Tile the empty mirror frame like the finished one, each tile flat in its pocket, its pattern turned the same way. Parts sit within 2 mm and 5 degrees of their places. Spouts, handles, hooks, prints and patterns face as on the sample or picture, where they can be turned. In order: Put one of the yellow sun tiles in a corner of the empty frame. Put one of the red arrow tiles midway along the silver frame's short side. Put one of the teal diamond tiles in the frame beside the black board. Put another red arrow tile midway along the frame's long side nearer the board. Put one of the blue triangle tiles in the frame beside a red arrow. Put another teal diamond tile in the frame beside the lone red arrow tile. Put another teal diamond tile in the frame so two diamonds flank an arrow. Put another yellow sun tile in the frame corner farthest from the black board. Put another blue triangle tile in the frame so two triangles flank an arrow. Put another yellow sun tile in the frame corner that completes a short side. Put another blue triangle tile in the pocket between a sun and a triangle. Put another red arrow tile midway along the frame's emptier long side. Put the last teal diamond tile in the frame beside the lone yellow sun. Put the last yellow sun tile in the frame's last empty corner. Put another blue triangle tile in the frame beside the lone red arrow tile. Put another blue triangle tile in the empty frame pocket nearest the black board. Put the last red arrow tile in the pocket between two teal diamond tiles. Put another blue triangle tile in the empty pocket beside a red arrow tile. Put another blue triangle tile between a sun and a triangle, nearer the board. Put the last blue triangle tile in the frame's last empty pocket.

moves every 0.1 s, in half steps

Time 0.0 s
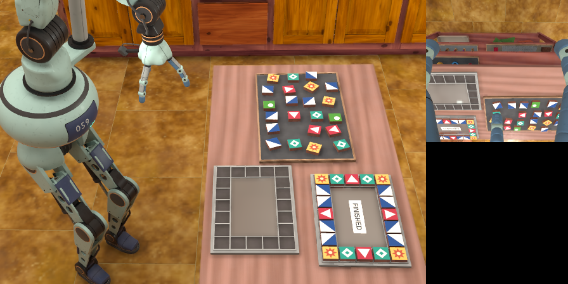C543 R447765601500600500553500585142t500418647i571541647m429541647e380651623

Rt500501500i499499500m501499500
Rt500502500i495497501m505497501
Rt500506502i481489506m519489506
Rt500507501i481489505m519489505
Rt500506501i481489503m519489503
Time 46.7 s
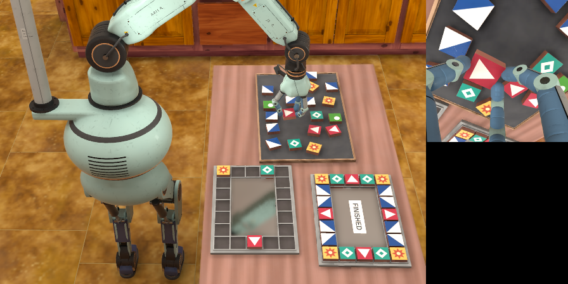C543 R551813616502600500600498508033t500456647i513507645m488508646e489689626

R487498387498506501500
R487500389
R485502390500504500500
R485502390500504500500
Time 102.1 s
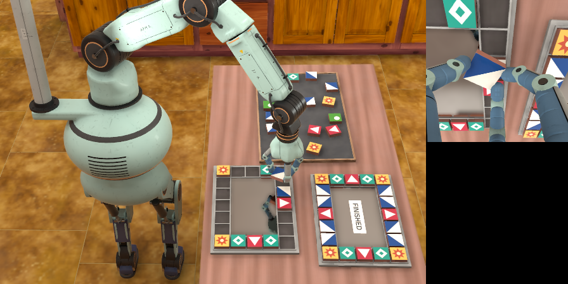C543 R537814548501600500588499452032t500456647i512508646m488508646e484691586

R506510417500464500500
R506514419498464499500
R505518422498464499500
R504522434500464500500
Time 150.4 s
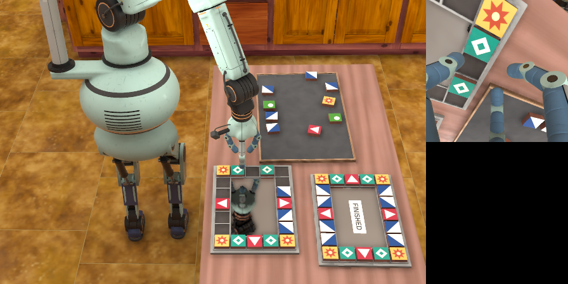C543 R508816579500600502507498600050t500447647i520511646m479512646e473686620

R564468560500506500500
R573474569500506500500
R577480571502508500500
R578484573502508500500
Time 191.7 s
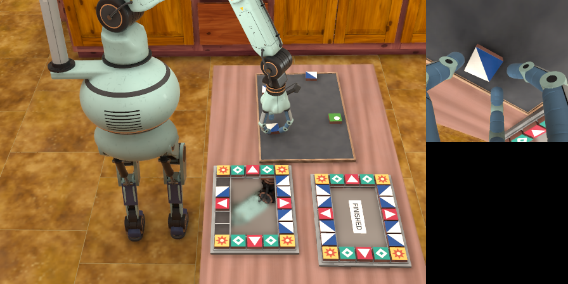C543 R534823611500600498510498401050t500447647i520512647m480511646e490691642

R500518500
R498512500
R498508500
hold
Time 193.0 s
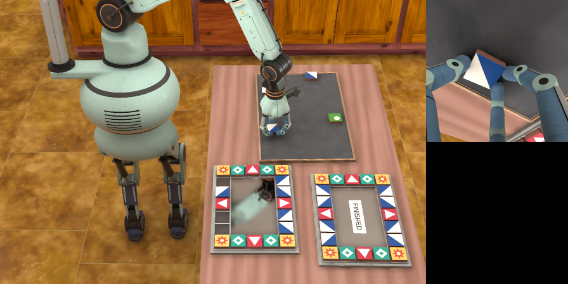C543 R534826611500600498510498401034t500456647i513508647m487508648e491693641

Rt500508498i495495498m504496498
Rt500509498i497495497m503496497
Ri498494496m501496496
hold
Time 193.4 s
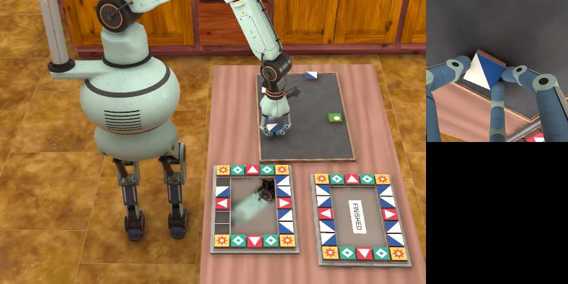C543 R534826611500600498510498401032t500456646i512508646m488508646e491693641

hold
R500484500
R500468498
R496464491500492500500
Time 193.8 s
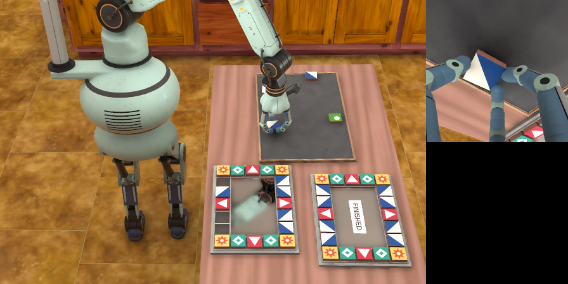C543 R534823610501600498510498401032t500456646i512508645m488508645e490691642

R490466478500484500500
R481470457500474500500
R472474439500466500500
R464480422500462500500
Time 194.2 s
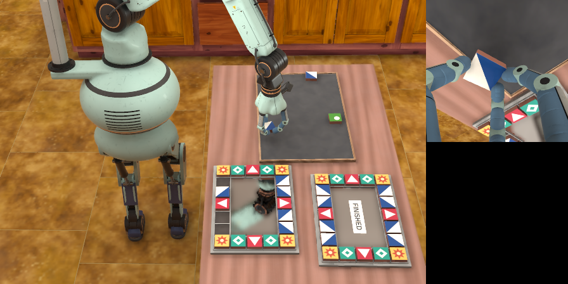C543 R529816600501600498532498405032t500456646i512508645m488508645e485687637

R462486415500462500500
R459490409500462502500
R459494411499462502500
R461496411498462500500
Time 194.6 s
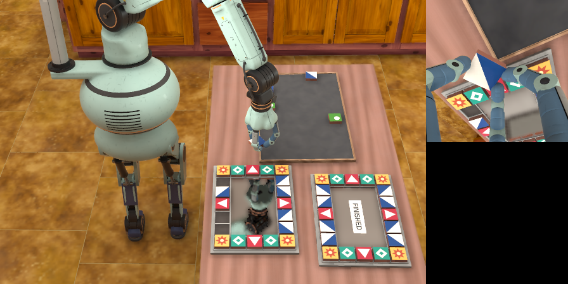C543 R522814583501600499555498416032t500456646i512508645m488508645e479687626

R459498411500462500500
R459500411500462500500
R459502411498462500500
R459504409498462500500
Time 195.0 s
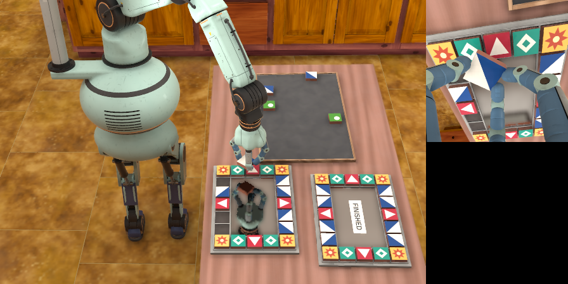C543 R511814561502600499579498438032t500456646i512508645m488508645e473691614

R459506411498462500500
R459508411500462500500
R459510411500462500500
R459514411498462499500
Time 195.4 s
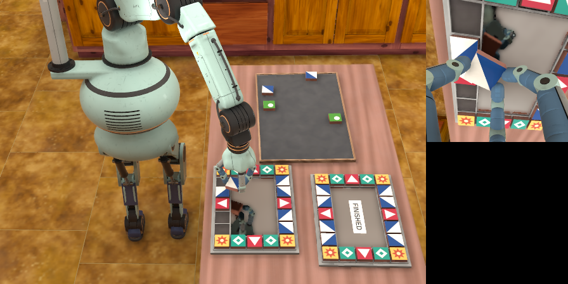C543 R502816541502600500593498463032t500456646i512508645m488508645e467699602

R460518413498462499500
R467520426498462500500
R475522442498462500500
R485522463498470500500
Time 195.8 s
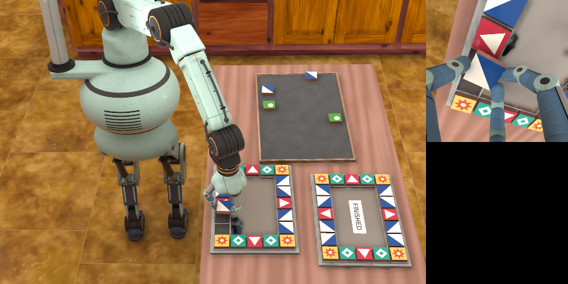C543 R496820526502600500600498491032t500456646i512508645m488508645e462710593

R490520478498480500500
R496512491500490500500
R498504499500496500500
hold
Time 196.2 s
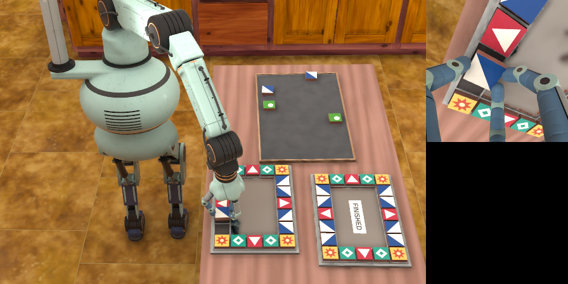C543 R495823525502600500600498498032t500456646i512508645m488508645e461714591

hold
R500510502
R499518502
R499518502
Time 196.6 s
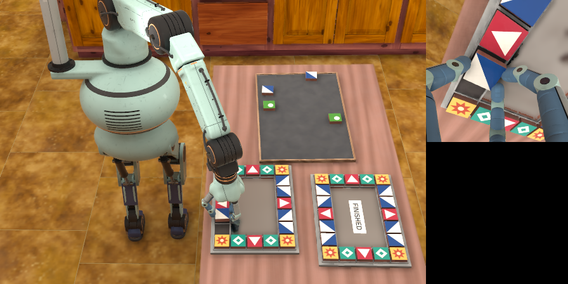C543 R495825525502600500600498498032t500456646i512508645m488508645e461715591

R500512500
R500508500
R500506500
hold
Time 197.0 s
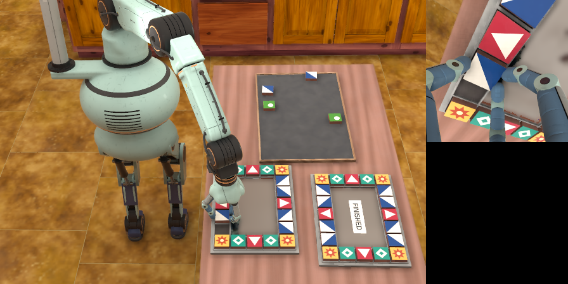C543 R495827525502600500600498498032t500456646i512508645m488508645e461716590

hold
hold
Rt500488500i508504499m492504499
Rt500481499
Rt500477498i508505498m492505498
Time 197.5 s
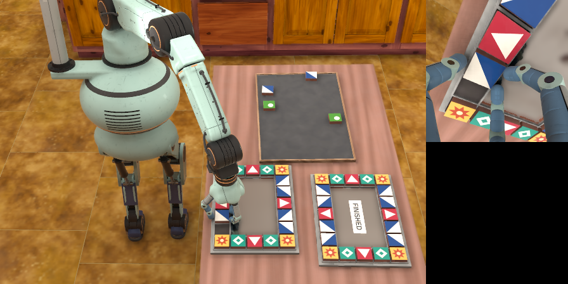C543 R495827525502600500600498498046t500446646i517510644m483510644e461716590

Rt500495500i506504501m494503501
Rt500507501i502501502m498501502
Rt500511502i500499503m500499503
Rt500507501i498498502
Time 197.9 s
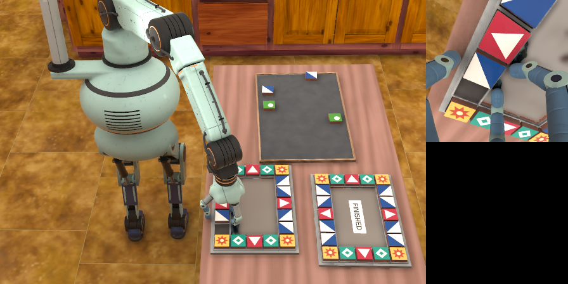C543 R495827525502600500600498498054t500444647i522513646m479513645e461716590

hold
hold
hold
hold
R500486500
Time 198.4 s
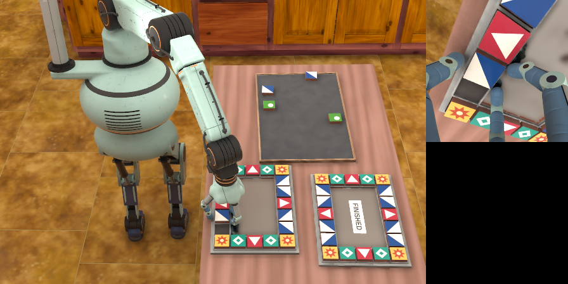C543 R495826525502600500600498498050t500447647i520512647m480512646e461716590

R500472502
R505466513
R513464526
R526466545
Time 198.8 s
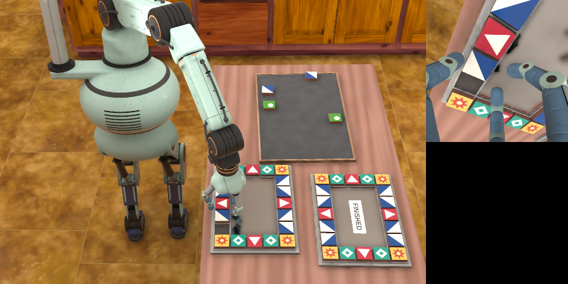C543 R497819529502600500600498498050t500447647i520512647m480512646e462710593

R537470565500502500500
R543476582
R548478593
R551482597502502500500
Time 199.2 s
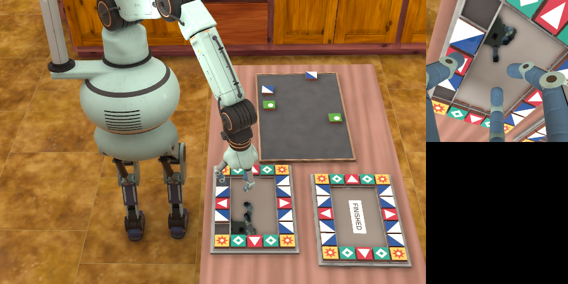C543 R507814547502600499600498497050t500447647i520512647m480512646e467698603

R551486597
R551490597
R551490597
R551492597500502500500
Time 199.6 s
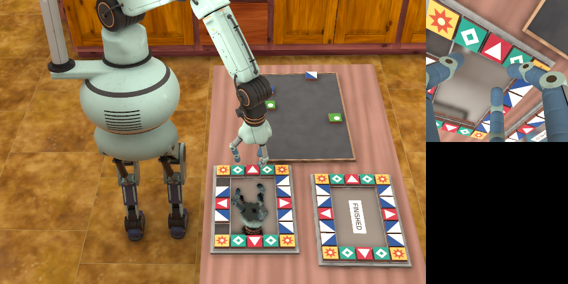C543 R518811568502600499600498496050t500447647i520512647m480512646e474690616

R551494599
R551496597502502500500
R551496597
R551498597
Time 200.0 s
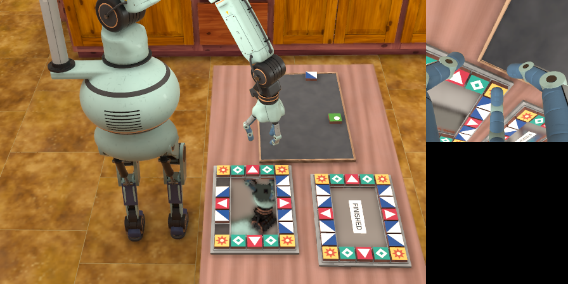C543 R529810590503600499600497494050t500447647i520512647m480512646e481686629

R553498596500502500500
R551498599
R551498597
R551500597502502500500
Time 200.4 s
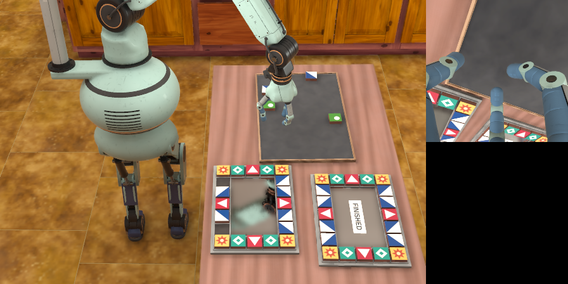C543 R540810611502600499600498493050t500447647i520512647m480512646e486685643

R551502597
R551502599
R551502597
R551504597502502500500
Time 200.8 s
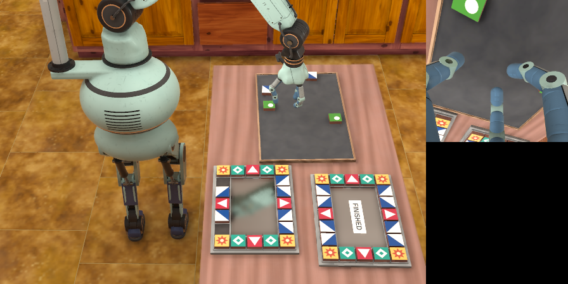C543 R552810632502600499600498492050t500447647i520512647m480512646e491687655

R551504597
R553506598
R551506599
R551508597500502500500
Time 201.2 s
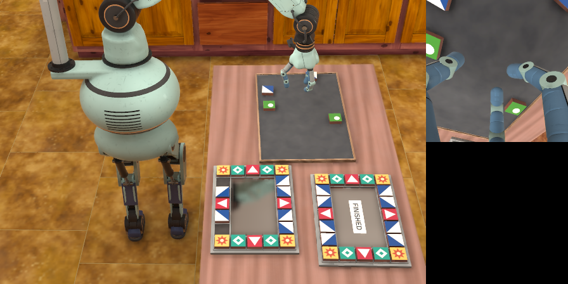C543 R562812651502600500600498491050t500447647i520512647m480512646e496693667

R550508595
R551512597
R548514595501502498500
R543516580
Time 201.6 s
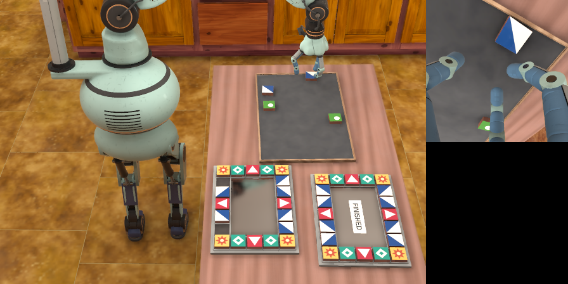C543 R574814675502600499599498489050t500447647i520512647m480512646e500702677

R534516564
R524518546
R513518528502502500500
R507510513
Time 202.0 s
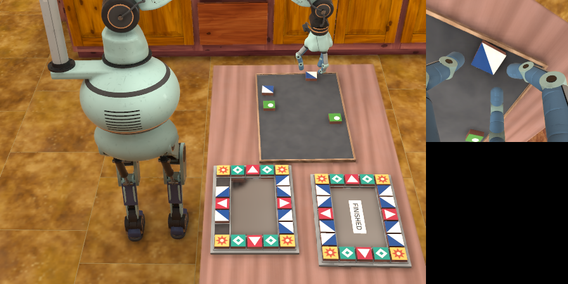C543 R578818683502600500599498489050t500447647i520512647m480512646e503709682

hold
hold
hold
R504516499500498500500
R506530500
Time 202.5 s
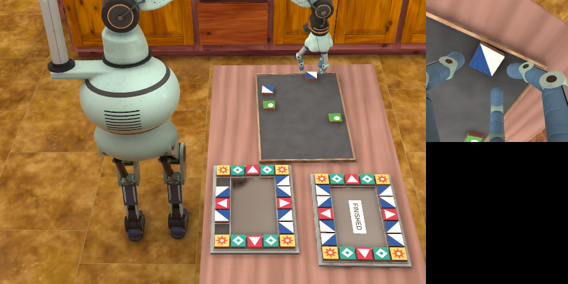C543 R579819683502600500599498489050t500447647i520512647m480512646e503711682

R504532501
R502526501500500498500
R500520500
R498514500
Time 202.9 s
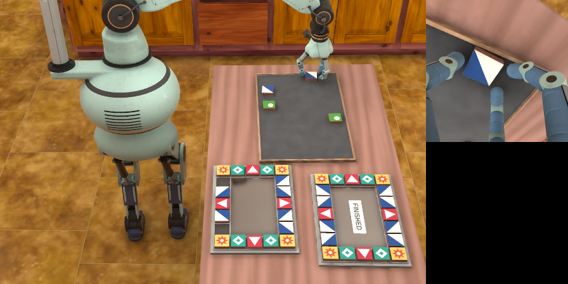C543 R579825683503600500599497489050t500447647i520512647m480512646e505715682

hold
R500502500
hold
hold
Rt500510500i494496500m507496501
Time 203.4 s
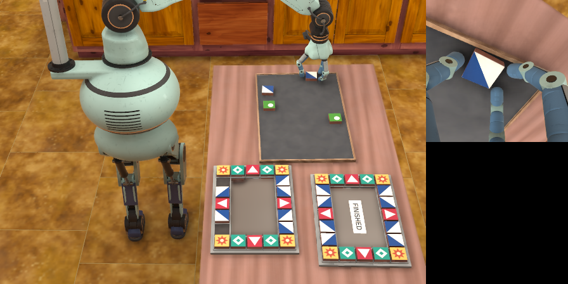C543 R579826683503600500599497489049t500448647i520511647m480512646e505716682

hold
Rm506497500
Ri497498499
Rt500504499i496498499m503498499
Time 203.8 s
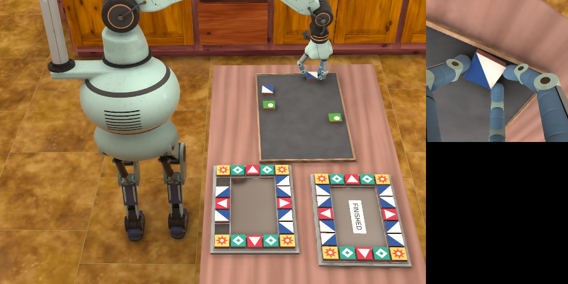C543 R579826683503600500599497489037t500455647i515509647m486509647e505716682

Rt500506498i495497498m504496498
Rt500507498i494496498m504496497
Rt500507498i495494497m504495497
Rt500508498
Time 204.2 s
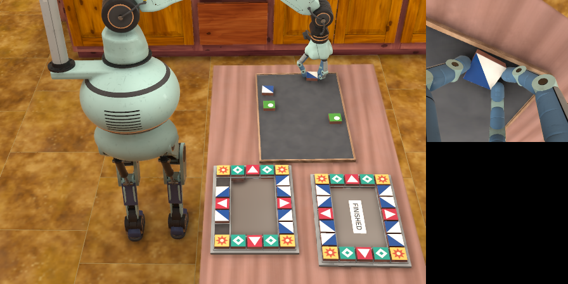C543 R579826683503600500599497489032t500456646i511508646m488508646e505716682

Rt500509499i499493498m502494498
hold
hold
R500484500
